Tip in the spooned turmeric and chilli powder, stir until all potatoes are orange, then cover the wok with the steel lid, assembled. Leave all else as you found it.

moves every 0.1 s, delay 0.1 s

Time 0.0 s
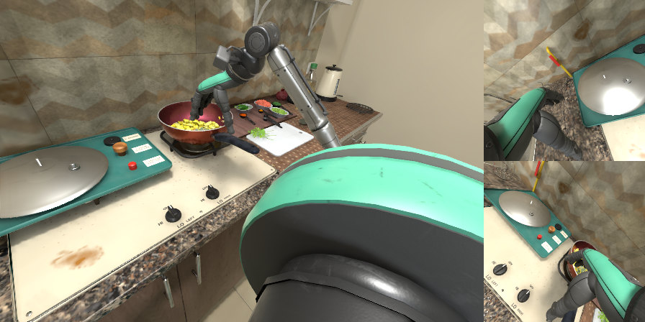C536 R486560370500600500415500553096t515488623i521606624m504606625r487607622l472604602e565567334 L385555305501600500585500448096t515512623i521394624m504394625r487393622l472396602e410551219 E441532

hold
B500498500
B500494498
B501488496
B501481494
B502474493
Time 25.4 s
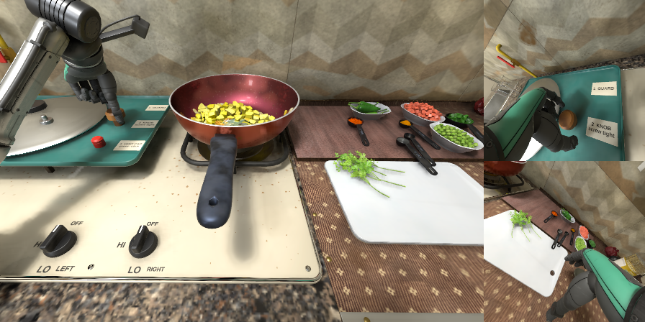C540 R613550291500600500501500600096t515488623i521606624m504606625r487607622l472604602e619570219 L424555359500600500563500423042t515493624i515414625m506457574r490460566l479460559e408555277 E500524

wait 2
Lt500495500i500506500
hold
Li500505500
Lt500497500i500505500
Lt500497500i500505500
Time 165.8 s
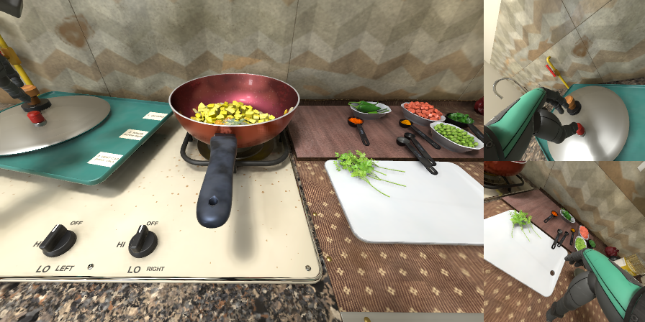C540 R613550291500600500501500600096t515488623i521606624m504606625r487607622l472604602e619569219 L391537344486594531561533428036t534468624i525414626m506422628r490461571l479461561e375536243 E500524

Lt519441458i500458477m498436474r492405528l482436536
Lt494453463i500481486r494414498l478421508
Lt486474481i500491491r499454482l487444486
Lt491492496i499499499m500497497r501488492l497479487
Lt498507506i494520516m499517512r501506504l500497497
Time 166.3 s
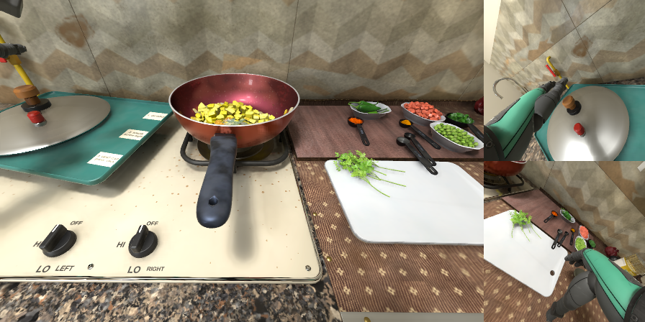C540 R613550291500600500501500600096t515488623i521606624m504606625r487607622l472604602e619569219 L391537344486594531561533428030t560399576i526360600m505349604r482363605l458382590e375536243 E500524

Lt494521512i491555528m499571519r502545517l502518510
Lt483534510i492579521m501599486r505586496l512559510
Lt471542500i498570505m502578458r507582458l518575479
Lt473535493i501539497m503533458r506545451l515554460
Lt481523493i501513497r502511471l509518465
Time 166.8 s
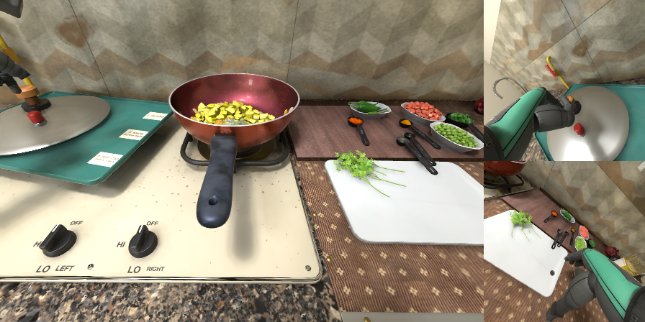C540 R613550291500600500501500600096t515488623i521606624m504606625r487607622l472604602e619569219 L391537344486594531561533428000t536439586i517445626m505454588r490457586l472455585e375536243 E500524

Lt490511497i500502499m500502493
Lt494503496m500500495r500500494l501500495
L500502500t498501498
L500507501i500501500
L500512501i500502500
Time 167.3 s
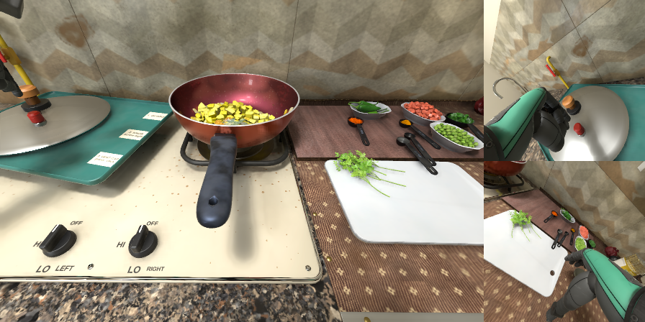C540 R613550291500600500501500600096t515488623i521606624m504606625r487607622l472604602e619569219 L391537344486594531561533428000t522456581i517452624m506456575r490460566l478462560e375536243 E500524

L500515502i500501500
L500515501i500499500
L500513500
L500508500
L500503500i500498501
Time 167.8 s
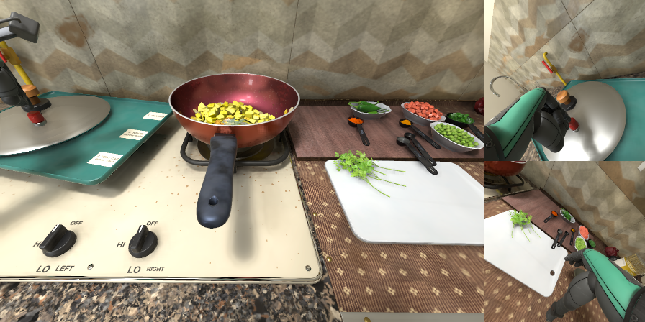C540 R613550291500600500501500600096t515488623i521606624m504606625r487607622l472604602e619569219 L391544344486594531561533428000t521456581i518454624m506456574r490460566l478462560e375537241 E500524

L500501500i500498501
hold
hold
L500501500
L500504500
L500506499
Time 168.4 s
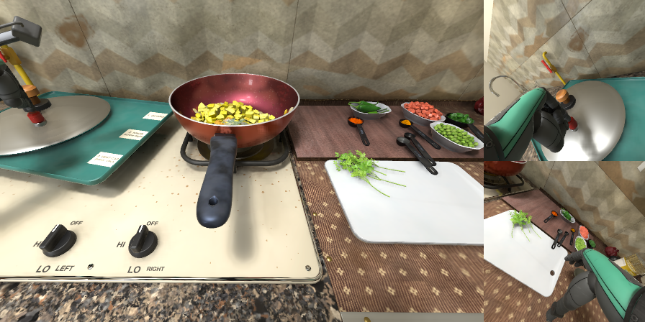C540 R613550291500600500501500600096t515488623i521606624m504606625r487607622l472604602e619569219 L391545345486594531561533428000t521456581i518452625m506456574r490460566l478462560e375538241 E500524

L500507499
L500508500
L499510500i499501500
L499511501
L499511501i500502499
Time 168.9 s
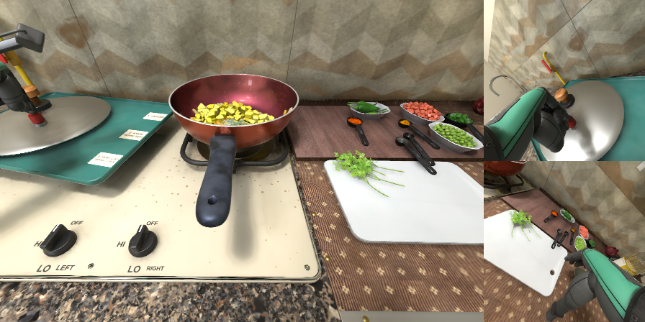C540 R613550291500600500501500600096t515488623i521606624m504606625r487607622l472604602e618570220 L391546345486594532561534429000t521456581i517450625m506456574r490460566l478462560e374538240 E500524

L499512501
Li500502499
L499512501
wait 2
L499506500
L499498501i500501500
L498485501
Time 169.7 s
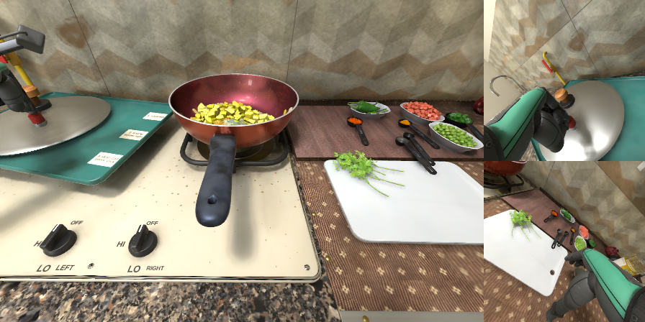C540 R613550291500600500501500600096t515488623i521606624m504606625r487607622l472604602e618570220 L391546345486593532561534429000t521456581i517452625m506456574r490460566l478462560e374538240 E500524

L497471501498499499500i500499500
L489463502496498498500i500499500
L481466505491498496500
L470474509487497494500
L465482510485496493500i500498501
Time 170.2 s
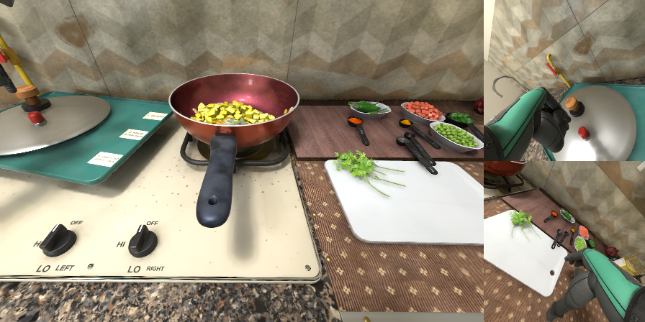C540 R613550291500600500501500600096t515488623i521606624m504606625r487607622l472604602e619569219 L387534345488596525564526427000t521456581i518454624m506456574r490460566l478462560e377536248 E500524

L466488509485496493500
L471491507487496494500
L478493506491497496500
L485495504494498498500
L492498502497499499500
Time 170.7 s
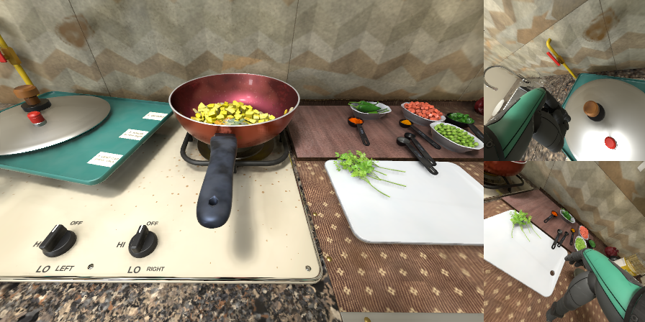C540 R613550291500600500501500600096t515488623i521606624m504606625r487607622l472604602e619569219 L372527349500600501569501428000t521456581i518453624m506456574r490460566l478462560e386529262 E500524

hold
hold
hold
Rm500499500
Ri498500500m500485500r500492501l500499501
Ri496500500m500453485r500462496l502480507
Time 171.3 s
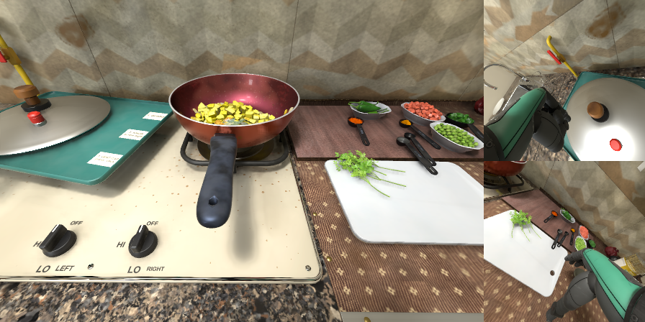C540 R613550291500600500501500600096t515488623i521606624m504606625r487607622l472604602e619569219 L370527349501600498570498429000t521456581i518452624m506456574r490460566l478462560e388528264 E500524

Ri495500500m501446465r502438471l505448498
Rm502461454r503449450l507439471
Ri498500500m502484466r503477452l505462452
Rl502488465
Rr500500492l500501484
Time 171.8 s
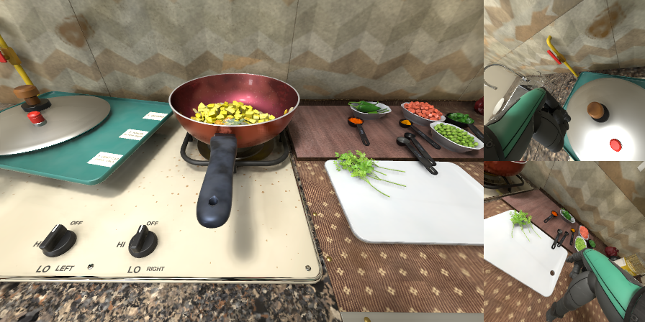C540 R613550291500600500501500600072t515488623i516604624m506545579r490540575l479538576e619569219 L370527349501600498570498429000t521456581i518452624m506456574r490460566l478462560e388528264 E500524

Rr500500498
R498496499t500505501i500495501l500501497
R495490498500499500500t500511502i500489502e507487496
R491480497500498500500t500512501i500488501e512475492
R487471496500497500500t500512500i500487500e515465492
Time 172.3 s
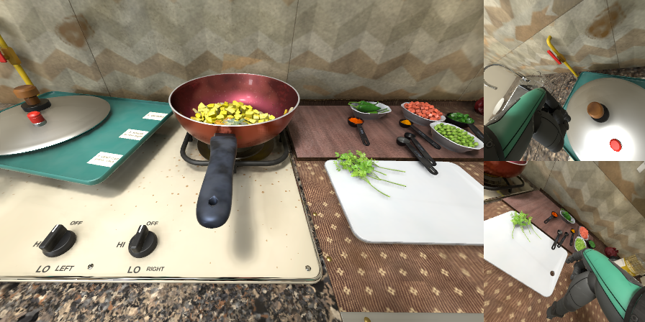C540 R612548291500600500501500600063t515493624i515599625m506543575r490540566l478539560e620567219 L370527349501600498570498429000t521456581i518452624m506456574r490460566l478462560e388528264 E500524

R482461495500497500500t500510500i500489500e516457495
R478456494500496500500t500511500i500488500e514454501
R478454495500496500500t500510500i500495500
R481458495500496500500t500503500i500496500
R485467495t500503500
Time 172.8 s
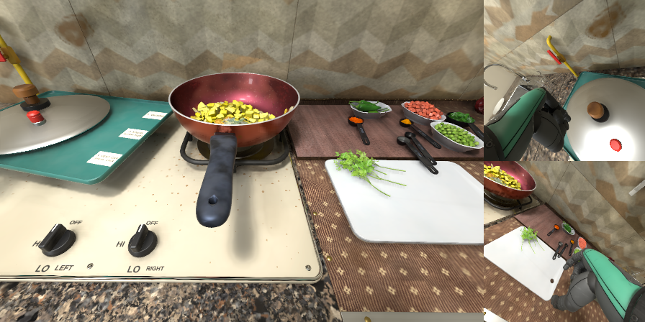C541 R603528288501600500495500600036t515511625i515581625m506543575r490540566l478539560e627546218 L370527349501600498570498429000t521456581i518452624m506456574r490460566l478462560e388528264 E500524

R489477496500498501500t500501500i500497500
R494487498t501511499i501488499m500500497r500500498l501500498
Rt500500499i500499500m500500499r499500500l501500500
R500499500t499499500i499503500r500500501
Rt499496500m500500501r500500501
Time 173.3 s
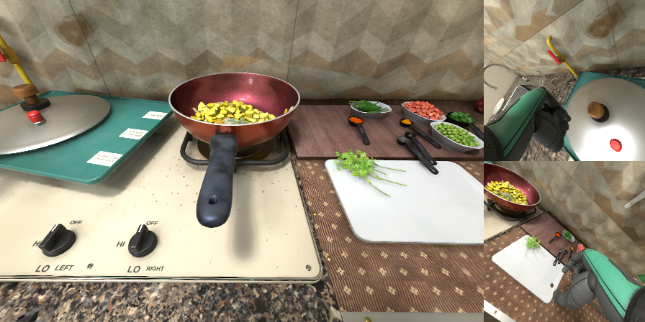C541 R598517287500600500492500600025t516518624i516573625m506543573r490540565l479539559e628535219 L370527349501600498570498429000t521456581i518452624m506456574r490460566l478462560e388528264 E500524

hold
Ri500501500 B500496500
B499485500
B498470501
B498459501
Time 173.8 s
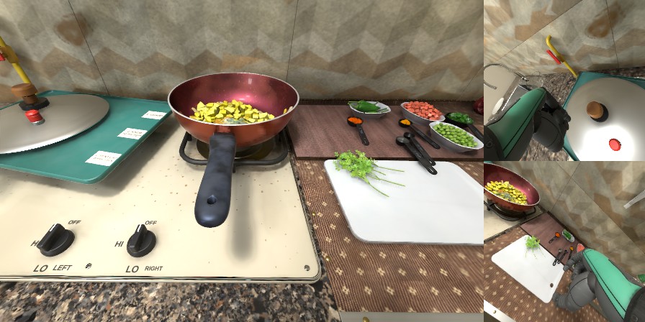C541 R598517287500600500492500600031t515515624i515579625m506543574r490540566l479539560e630535219 L371527349501600498570498429000t521456581i518452624m506456574r490460566l478462560e390528264 E500524

B498455501
B498460500
B499472500
hold
hold
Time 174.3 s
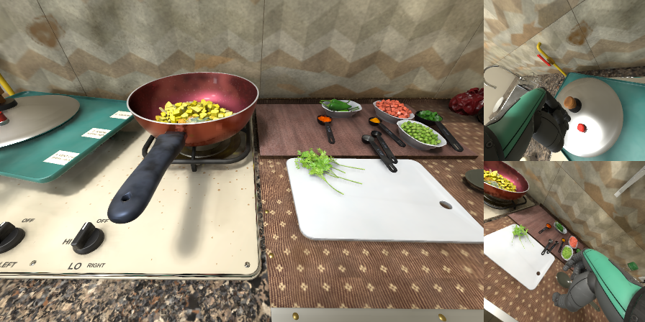C541 R600518289499600500491500600031t515515624i515579625m506543574r490540566l479539560e629535221 L371525349500600498571499429000t521456581i518452624m506456574r490460566l478462560e388527264 E500524

hold
hold
hold
hold
hold
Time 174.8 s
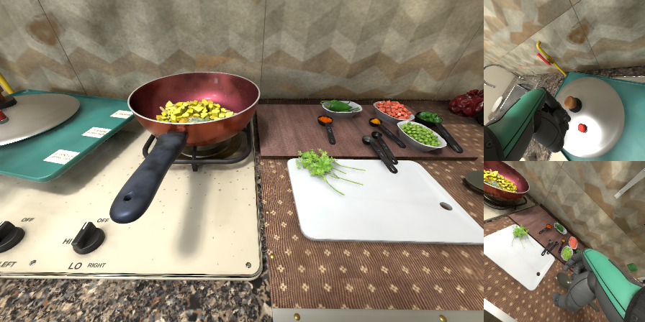C541 R600517291500600500491500600031t515515624i515579625m506543574r490540566l479539560e630535223 L372527352501600498571498429000t521456581i518452624m506456574r490460566l478462560e390528266 E500524

hold
hold
hold
hold
hold
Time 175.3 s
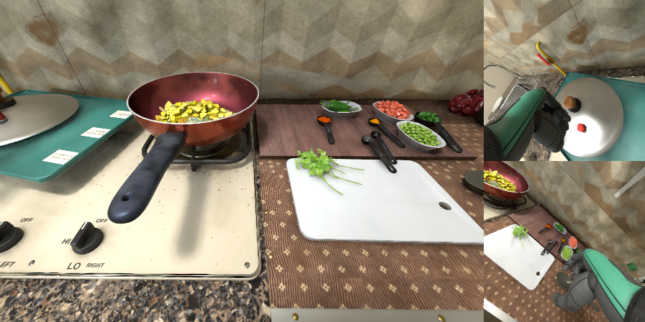C541 R598517289500600500491500600031t515515624i515579625m506543574r490540566l479539560e629535222 L370526349501600498571498429000t521456581i518452624m506456574r490460566l478462560e389527264 E500524

R500500501
R502501502500499501500
R503503504499497503500
R505505506499496504500
R506506508499496504500e499508504
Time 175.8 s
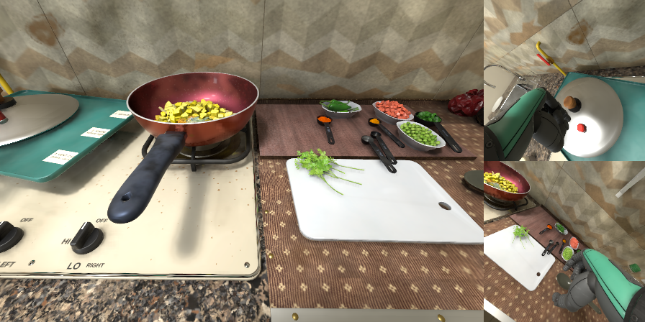C541 R599518291497600499488501599031t515515624i515579625m506543574r490540566l479539560e629535222 L370526349501600498571498429000t521456581i518452624m506456574r490460566l478462560e389527264 E500524

R506507509500495504500
R506508511500494505500
R506511514500493507500e499510505
R507512516500492507500e498513510
R506513519501491508500e498512510
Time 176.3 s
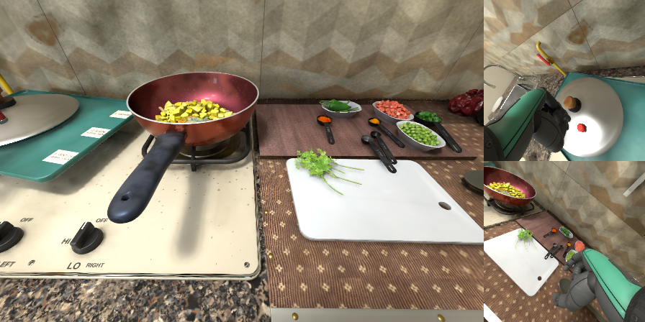C541 R602522296488599497478500597031t515515624i515579625m506543574r490540566l479539560e629539223 L370526349501600498571498429000t521456581i518452624m506456574r490460566l478462560e389527264 E500524

R504514522501490508500e497511512
R502518524502489508500e497512512
R500518526503489508500e496513515
R498520529503489508500e495513518
R495519531503488508500e494511521
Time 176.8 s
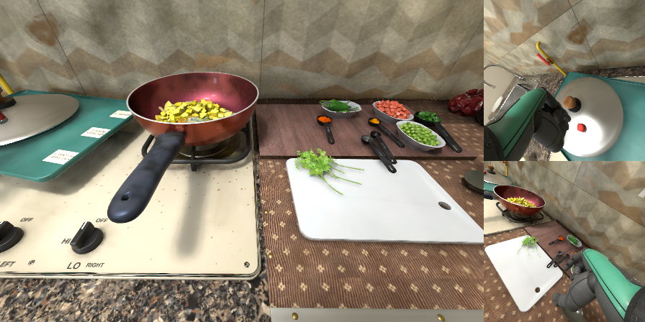C541 R603531309474597496460493592031t515515624i515579625m506543574r490540566l479539560e627545230 L370526349501600498571498429000t521456581i518452624m506456574r490460566l478462560e389527264 E500524

R491521533504487507500
R487522535505488506500
R484521536505488505500e491505525
R481520536505488503500e491500524
R480519537506488502500e491496524
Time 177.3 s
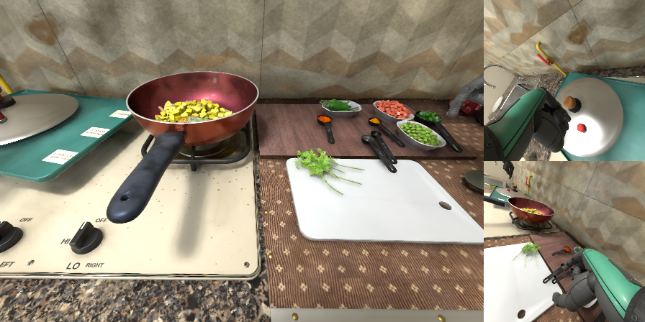C541 R595543328465593495440481578031t515515624i515579625m506543574r490540566l479539560e622549244 L370526349501600498571498429000t521456581i518452624m506456574r490460566l478462560e389527263 E500524

R478519536506489501500e490495525
R478518536506490499500e489493525
R479516534507491497500e489490524
R480514533508491495500e489487522
R482511531508492494500e489485521
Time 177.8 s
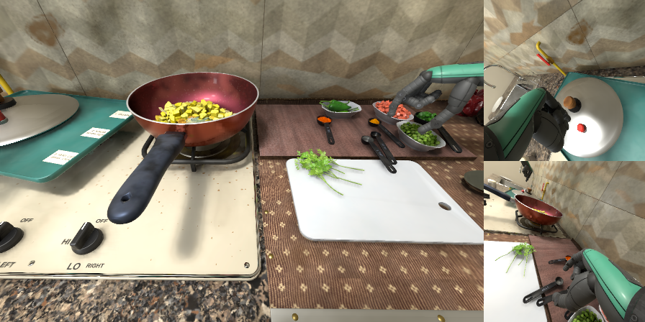C541 R585552345467594498427476564031t515515624i515579625m506543574r490540566l479539560e618546255 L370526349501600498571498429000t521456581i518452624m506456574r490460566l478462560e389527264 E500524

R486510530508494493500e489483520
R490507528508495491500e489482518
R494504526508495490500e489480516
R498502523508496489500e490480514
R502499522508497489500e490479512
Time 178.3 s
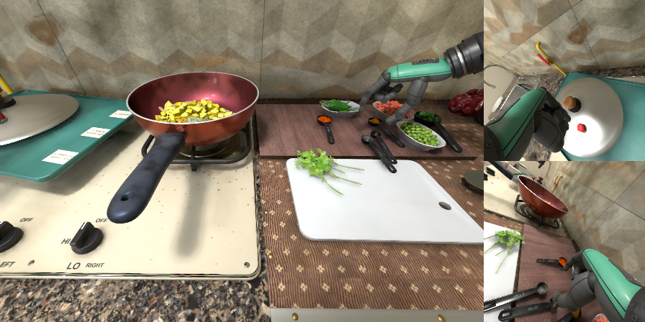C541 R580556360481598508417480552031t515515624i515579625m506543574r490540566l479539560e611537266 L370526349501600498571498429000t521456581i518452624m506456574r490460566l478462560e389527264 E500524

R506496520508497488500e490479509
R509494518508498488500e491480508
R511492516508499489500e493483506
R512491514507499490500e493483505
R513490512506500490500e494484503
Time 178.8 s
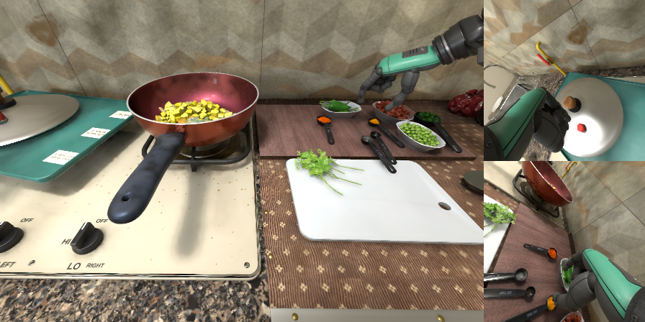C541 R585553370501598521412491547031t515515624i515579625m506543574r490540566l479539560e606527271 L370526349501600498571498429000t521456581i518452624m506456574r490460566l478462560e389527264 E500524

R512489510506500491500e495485503
R511490507505500493500e497489501
R510490506504500494500e496490502
R508494504503500495500e498493500
R505495502502500497500
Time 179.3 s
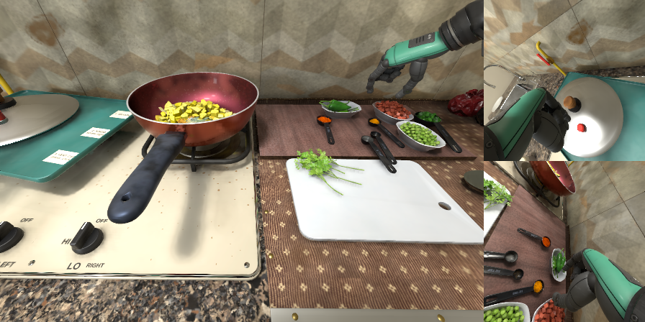C541 R592548375514595529411499546031t515515624i515579625m506543574r490540566l479539560e603520272 L370526349501600498571498429000t521456581i518452624m506456574r490460566l478462560e389527264 E500524

R503499500
hold
R500499500
hold
Rt500501500i500499500
R500504500500499500500t500502500i500498500
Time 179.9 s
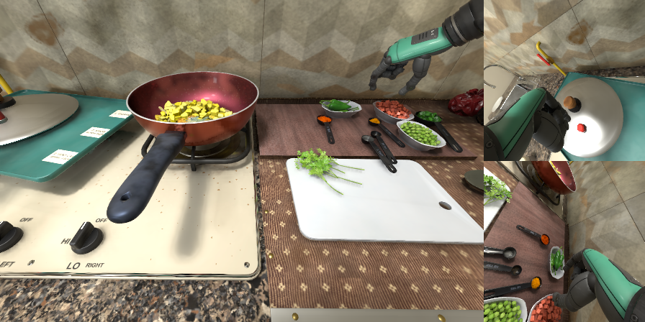C541 R593547375515594530411500546031t515515624i515579625m506543574r490540566l479539560e603519272 L370526349501600498571498429000t521456581i518452624m506456574r490460566l478462560e389527264 E500524

R501512499500497500500t501510499i501490499m500500499r500500499l500500499
R503521499500495500500t500503500i500498500m500500501r499500500l500499500
R504527499500494500500t500507499i500493499m499500500r500500499l500500499
R504529499500494500500t500497501i500503501m500500501r500500501l500500501
R503527499500495500500t500497501
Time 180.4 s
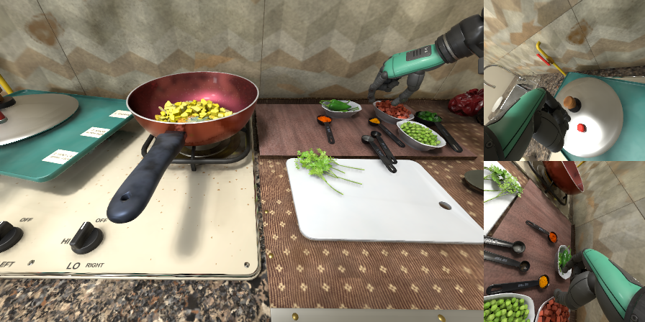C541 R594557375513594531408500539020t515522624i515571625m506543574r490540565l479539559e604523272 L370526349501600498571498429000t521456581i518452624m506456574r490460566l478462560e389527264 E500524

R502524500500497500500
R501521500i500501500
R500518500
R500515499
R500510499
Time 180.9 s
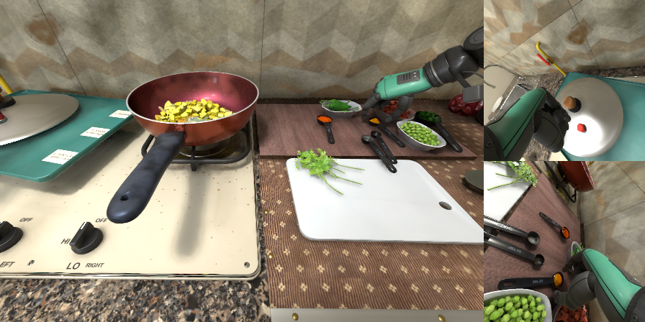C541 R594568375512594532407500536026t515518625i515575626m506543574r490540567l479539560e604528272 L370526349501600498571498429000t521456581i518452624m506456574r490460566l478462560e389527264 E500524

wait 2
R500499500
hold
Rt500505500i500495500
R499499499t500506500i500494500
R499499498t500506500i500494500
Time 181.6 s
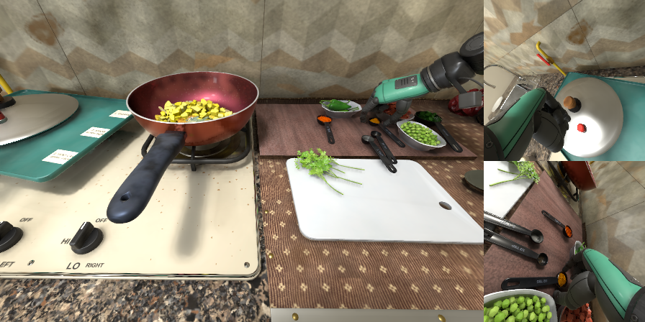C541 R594570375512594532407500536025t515519625i515574626m506543574r490540567l479539560e605529272 L370526349501600498571498429000t521456581i518452624m506456574r490460566l478462560e389527264 E500524

Rt500505500i500493500
Rt500505500i500494500
Rt500502500
Rt500505498i500495498m500500499r500500499l500500499
Rt500508498i500492498m500500497r500500497l501500497
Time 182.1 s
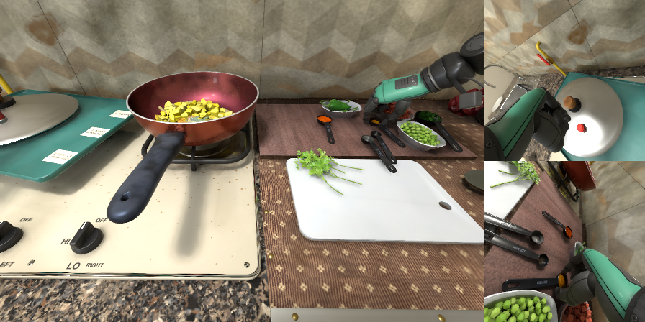C541 R594570375512594532407500536015t515525625i515567626m506543574r490540566l479539560e605529272 L370526349501600498571498429000t521456581i518452624m506456574r490460566l478462560e389527264 E500524

Ri501492498
Rt500508498i501492498m500500497r500500497l501500497
Rm500500497r500500497l500500497
Ri501492498m500500497r500500497
Rm500500497r500500497l500500498
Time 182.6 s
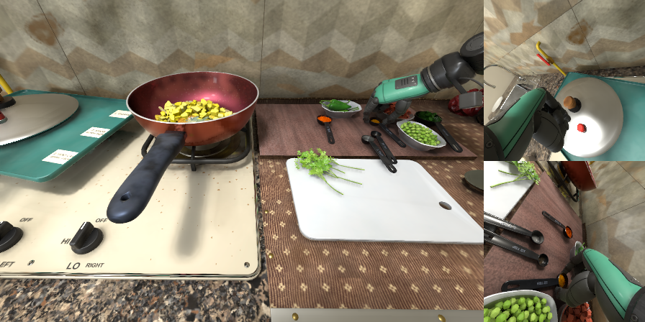C541 R594570375512594532407500536013t515526624i515565625m507544570r490540562l479539556e605529272 L370526349501600498571498429000t521456581i518452624m506456574r490460566l478462560e389527264 E500524

hold
Rm500500497r500501498l500501498
hold
hold
R500493499m500501498r500501499l500501499e500493499
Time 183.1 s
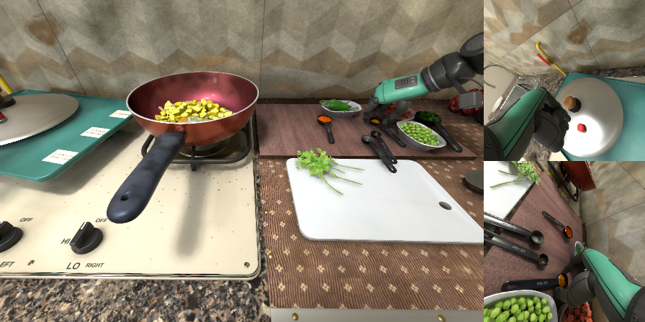C541 R594570375512594532407500536013t515526624i515565625m507544566r490541559l478540553e605529272 L370526349501600498571498429000t521456581i518452624m506456574r490460566l478462560e389527264 E500524

R500485499
R500479499
R500479499
R500481500
R500484500
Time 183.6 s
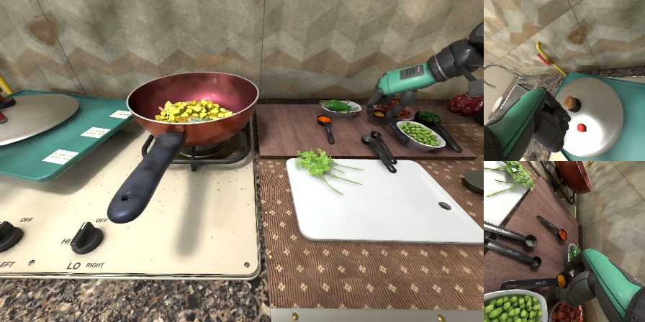C541 R594563375512594532407500536014t515526624i515565625m507545564r490542558l478541552e605526272 L370526349501600498571498429000t521456581i518452624m506456574r490460566l478462560e389527264 E500524

R500490499
Rt500504500i500495499m500500501
Rt500503500i500496499m500500502r500500501l501500501
R500500500m500499503r500500502l501499502
Rt500504499
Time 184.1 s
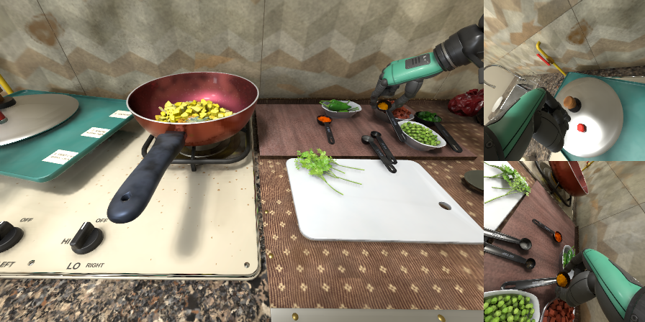C541 R594559375512594532407500536012t515527624i515564625m507544565r490541558l478541552e604524272 L370526349501600498571498429000t521456581i518452624m506456574r490460566l478462560e389527264 E500524

Rm500500502
hold
hold
hold
hold
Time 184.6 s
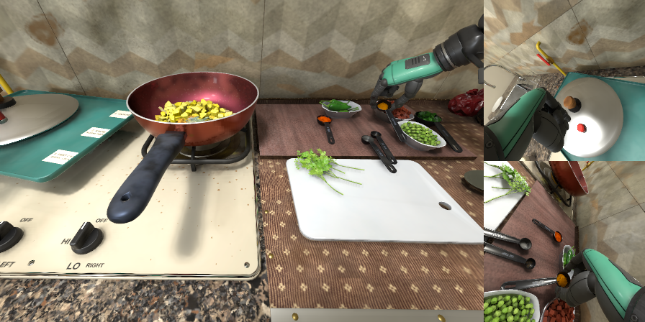C541 R594559375512594532407500536012t515527624i515564625m507544567r490541560l479540554e604524272 L370526349501600498571498429000t521456581i518452624m506456574r490460566l478462560e389527264 E500524

hold
R499502500500503500500
R498505500500506500500
R498509499500507500500
R498512499500506500500
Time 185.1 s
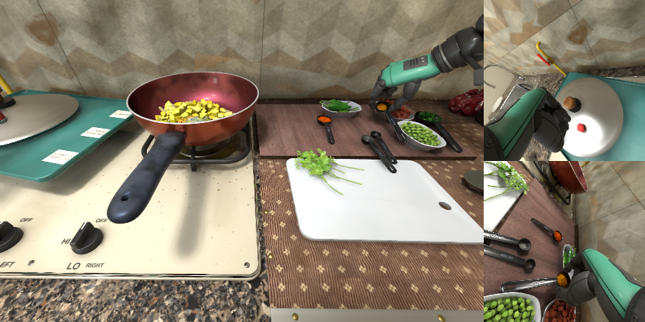C541 R594560375513594531408500540012t515527624i515564625m507544567r490541560l479540554e605525271 L370526349501600498571498429000t521456581i518452624m506456574r490460566l478462560e389527264 E500524

R499514500
R500515500
R500515500
R500513500
R500511500
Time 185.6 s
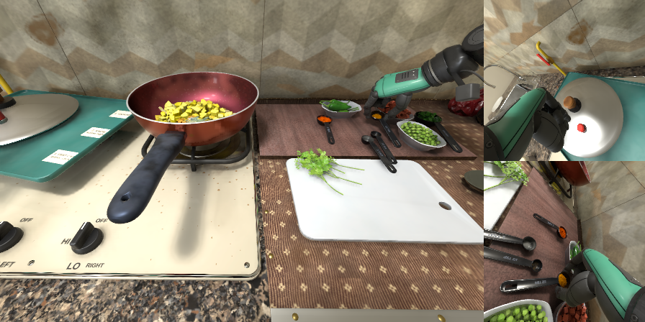C541 R593567375515594530410500544012t515527624i515564625m507544567r490541560l479540554e607527270 L370526349501600498571498429000t521456581i518452624m506456574r490460566l478462560e389527264 E500524

R500508499
R500505499
hold
R500501500
hold
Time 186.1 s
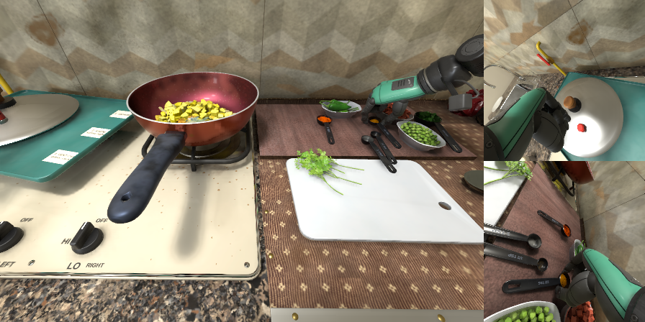C541 R593570375515594530410500544012t515527624i515564625m507544567r490541560l479540554e608529269 L370526349501600498571498429000t521456581i518452624m506456574r490460566l478462560e389527264 E500524

Rt501505499i501495499
Ri501494499
Rt501506499m500500499r499500499
Rt501507499i501493499m500500498l500501499
Ri501493498r500501498
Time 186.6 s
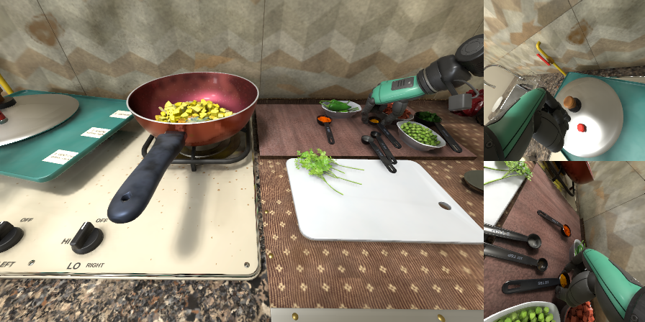C541 R593570375515594530410500544011t515527624i515564625m507544567r490541560l479540554e608529269 L370526349501600498571498429000t521456581i518452624m506456574r490460566l478462560e389527264 E500524

Rl500501499
Rt501508498i501492498m500501499
hold
hold
hold
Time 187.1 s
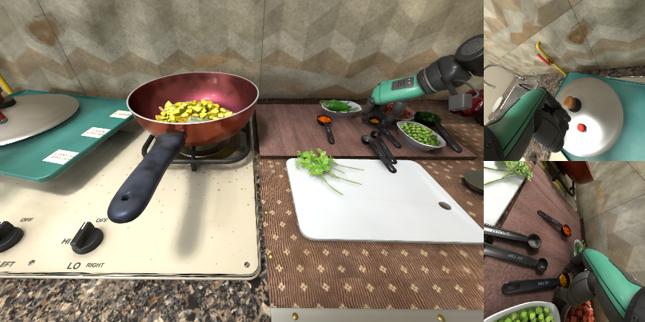C541 R593570375515594530410500544011t515528624i515563625m507545565r490542558l478541553e608529269 L370526349501600498571498429000t521456581i518452624m506456574r490460566l478462560e389527264 E500524

hold
hold
hold
Rt501507499i501494499
Rt501502499i501499499m499500502r500500502l501499502
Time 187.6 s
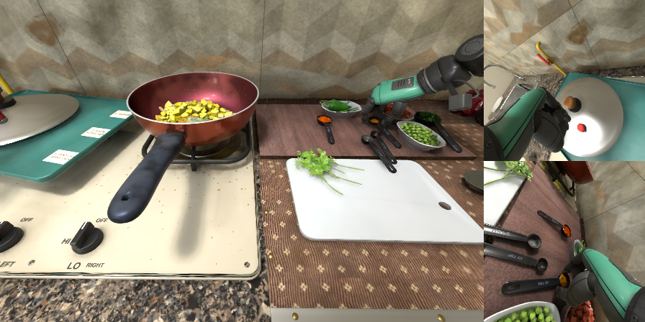C541 R593570375515594530410500544011t515528624i515563625m507545565r490542558l478541553e608529269 L370526349501600498571498429000t521456581i518452624m506456574r490460566l478462560e389527264 E500524

Rt501496500i500507500m499499507r500500504l500499503
Rt500493500i499509500m500499505r500499504l501498506
Rt500493500i499509500
Rt500494500i499507500m500500502r500500502
Rt501496500i500505500r500500502l500500501
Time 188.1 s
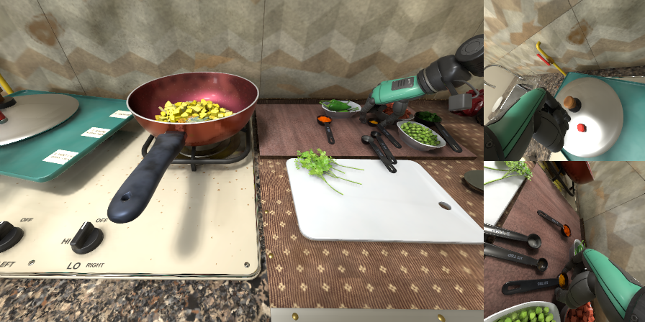C541 R593570375515594530410500544020t514523624i515571625m507544570r490541562l479539558e608529269 L370526349501600498571498429000t521456581i518452624m506456574r490460566l478462560e389527264 E500524

Rt501497501m500500502
Rt501497501m500500502r500500502
Rt501502500i500498500r500499502
R501500500t501507499i501492499m500500499r500499499l500500498
R501498500t501508499m500500497r499500497
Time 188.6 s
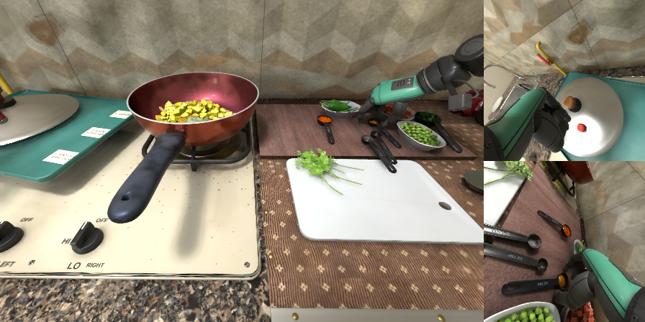C541 R593570375515594530410500544025t514520624i515575625m506544573r490541565l479539559e608529269 L370526349501600498571498429000t521456581i518452624m506456574r490460566l478462560e389527264 E500524

R500497500m500500497l501500497
R499496500t500496501i499504501m500500502r500500502l500500502
R499496500t500494501m500500502r500500502l500500502
Rm500500502r500500502
Rm500500502r500500501l500500501
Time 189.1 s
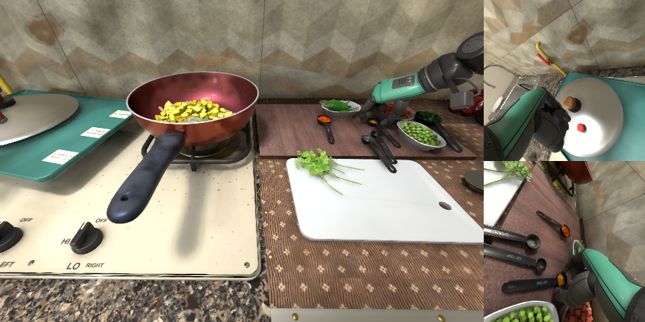C541 R593569375515594530410500544020t515523624i515572625m507544573r490541565l479539559e608529269 L370526349501600498571498429000t521456581i518452624m506456574r490460566l478462560e389527264 E500524

hold
hold
hold
R500500499t500506500i500495500
R500500498
Rt500505500i500495500
